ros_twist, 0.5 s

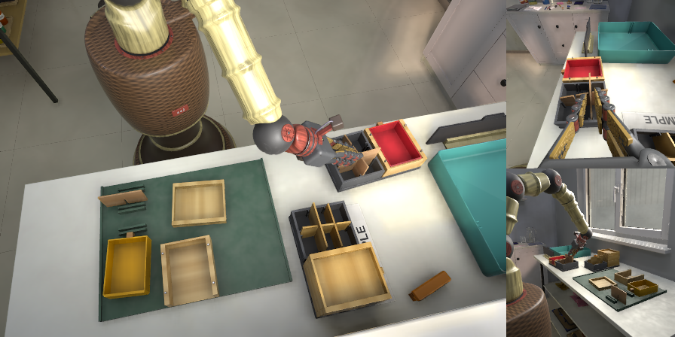R 707 264 120, 22 73 -64, 96 -29 0, 17. Camera 939 -173 853, -40 25 -88, 55 84 -1

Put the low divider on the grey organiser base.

twist: {linear: {x: -0.064, y: -0.142, z: 0.079}, angular: {x: 0.00, y: -0.01, z: -0.03}}
gripper: {position: 0.020}
